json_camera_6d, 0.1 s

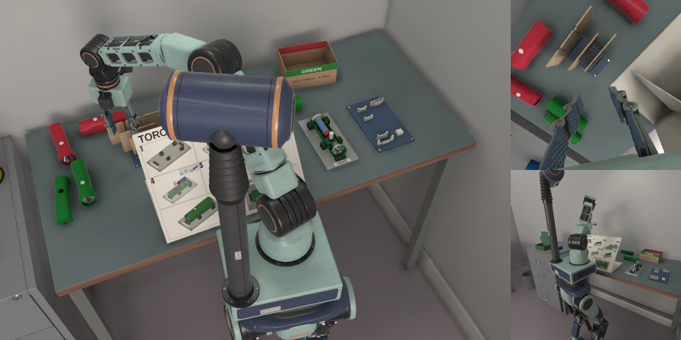R -377 -118 1591, 3 62 79, 98 13 -14, 53. Base. Camera 1355, -3 -62 -79
{"arm": {"position": [-0.377, -0.118, 1.591], "rotation": [0.193, -0.775, 0.601, 0.981, 0.133, -0.144], "gripper": 0.053}, "base": [0.000, 0.000, 0.000]}

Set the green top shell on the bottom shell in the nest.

{"arm": {"position": [-0.429, -0.085, 1.582], "rotation": [-0.041, -0.786, 0.617, 0.999, -0.047, 0.007], "gripper": 0.053}, "base": [0.000, 0.000, 0.000]}
